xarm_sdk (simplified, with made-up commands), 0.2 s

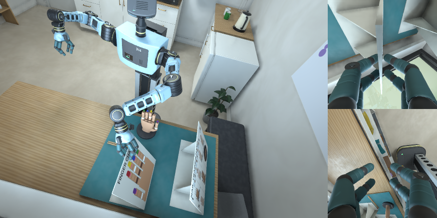R 283 -442 290, 17 13 -98, -98 15 -15, 31, tips 19 -24 131, 19 24 131, -19 23 131, -19 -24 131. L 655 327 252, 35 55 -76, -24 84 49, 4, tips 18 10 131, 19 -10 132, -19 -11 131, -19 11 131. Base. Camera 911 508 1051, -59 -17 -79, -45 88 15
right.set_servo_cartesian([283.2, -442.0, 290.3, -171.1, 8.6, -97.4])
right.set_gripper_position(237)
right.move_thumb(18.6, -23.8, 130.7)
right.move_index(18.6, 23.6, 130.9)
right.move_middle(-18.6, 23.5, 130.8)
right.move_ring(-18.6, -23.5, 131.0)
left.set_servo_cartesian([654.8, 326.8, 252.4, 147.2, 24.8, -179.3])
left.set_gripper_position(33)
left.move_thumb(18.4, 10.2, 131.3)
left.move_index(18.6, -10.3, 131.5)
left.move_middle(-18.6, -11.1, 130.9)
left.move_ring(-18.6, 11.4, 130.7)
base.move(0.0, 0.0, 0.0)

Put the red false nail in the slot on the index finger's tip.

right.set_servo_cartesian([283.0, -442.2, 290.3, -171.1, 8.6, -97.4])
right.set_gripper_position(241)
right.move_thumb(18.6, -24.5, 130.7)
right.move_index(18.6, 23.8, 130.9)
right.move_middle(-18.6, 23.8, 130.9)
right.move_ring(-18.6, -23.6, 130.9)
left.set_servo_cartesian([654.7, 326.9, 252.5, 147.2, 24.8, -179.4])
left.set_gripper_position(2)
left.move_thumb(18.4, 5.2, 130.3)
left.move_index(18.6, -9.3, 130.5)
left.move_middle(-18.6, -8.0, 130.9)
left.move_ring(-18.6, 8.2, 130.7)
